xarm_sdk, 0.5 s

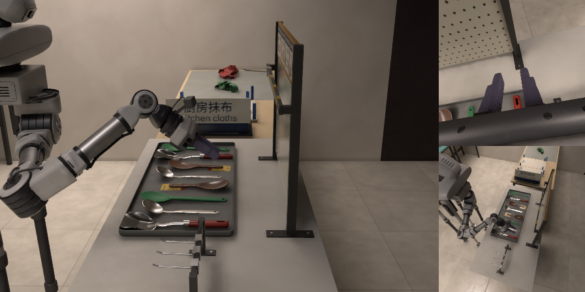R 777 -189 237, 80 0 -59, 0 -100 0, 26. Base. Camera 841 -1394 686, -4 94 -34, 100 4 -1
arm.set_servo_cartesian([776.7, -188.9, 237.5, 179.7, -53.5, 0.2])
arm.set_gripper_position(203)
base.move(0.0, 0.0, 0.0)

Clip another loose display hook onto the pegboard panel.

arm.set_servo_cartesian([735.2, -309.5, 161.8, 179.7, -53.5, 0.1])
base.move(0.0, 0.1, 0.0)
